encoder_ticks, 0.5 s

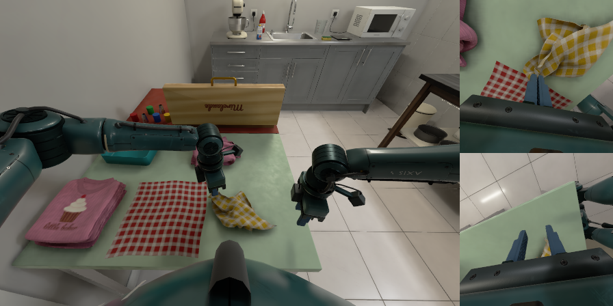R joints 90 53 -111 123 -102 72 -7, 360 -199 882, 0 0 -100, -98 19 0, 37. L joints 86 21 -104 94 85 -74 3, 442 49 877, 0 -1 -100, -95 -32 0, 2. Torso joints 417. Base. Head 0 43. Camera 112 0 1350, 73 0 -68, 0 -100 0
3077,2647,780,3446,891,2869,1965,37,3024,2290,864,3122,3014,1201,2080,2,417,0,0,2048,2047,2538

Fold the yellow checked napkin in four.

3076,2645,780,3451,888,2870,1972,37,3026,2290,862,3125,3011,1197,2091,3,417,0,0,2048,2047,2538
